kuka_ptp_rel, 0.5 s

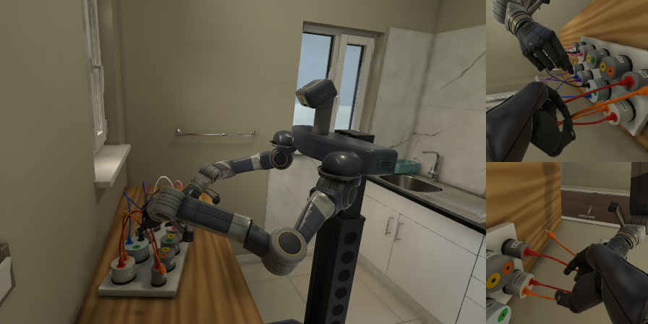R joints 34 70 -81 99 48 -42 -41, 588 -1 1046, 81 2 -58, -2 100 1, 18, tips 15 24 124, 15 70 126, 7 43 74, -10 40 66, -21 39 60. L joints 30 76 -61 58 107 -69 -116, 666 94 1074, 66 -33 -67, 44 90 -1, 0, tips 18 -38 108, 19 -52 109, 7 -45 62, -10 -44 56, -22 -42 51. Torso joints 600. Base. Camera 592 895 1504, -27 -93 -26, -96 27 6

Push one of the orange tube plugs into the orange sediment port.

R: PTP_REL {A1 -3.61, A2 8.17, A3 8.22, A4 -13.92, A5 41.27, A6 -19.26, A7 -17.23}
R: GRIP(17.5)
L: PTP_REL {A1 -7.03, A2 8.07, A3 -13.07, A4 10.17, A5 -24.44, A6 18.17, A7 54.17}
L: SET_thumb({thumb_x 1.9, thumb_y -9.8, thumb_z -9.0})
L: SET_index({index_x 2.6, index_y 8.5, index_z -8.9})
SET_torso({t1 -0.9})
